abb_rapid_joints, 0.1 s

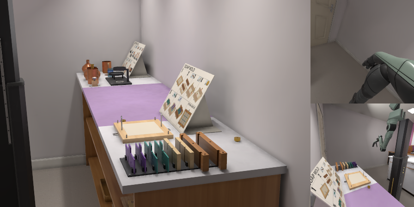R joints 32 25 123 21 -114 -18, 559 -207 356, 0 0 -100, 100 0 0, 115, tips 19 -13 148, 27 125 149, 5 126 150, -16 126 145. Torso joints 836. Base. Camera 1695 -17 559, -89 39 -24, 40 92 -1
MoveAbsJ [32.5,25.1,122.6,20.8,-113.9,-18.2], vmax, fine, tool0;
g_MoveTo 115.2;
Set_thumb [19.4,-12.8,147.6];
Set_index [27.3,125.1,149.1];
Set_middle [5.1,125.7,149.9];
Set_ring [-16.2,126.1,145.5];
Set_torso [836.1];
Set_base [0.0,0.0,0.0];

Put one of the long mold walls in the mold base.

MoveAbsJ [32.3,25.0,122.5,20.5,-113.7,-18.2], vmax, fine, tool0;
Set_base [3.0,0.0,-0.2];
